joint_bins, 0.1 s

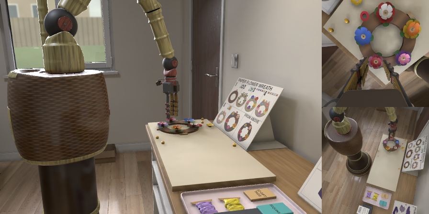R joints -11 35 42 81 0 21 67, 572 109 79, 1 0 -100, -83 -56 0, 48. Torso joints 406. Base. Camera -34 -1180 445, 38 90 -22, 92 -39 -2

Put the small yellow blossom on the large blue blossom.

133 131 125 123 128 133 120 92 128 128 128 128
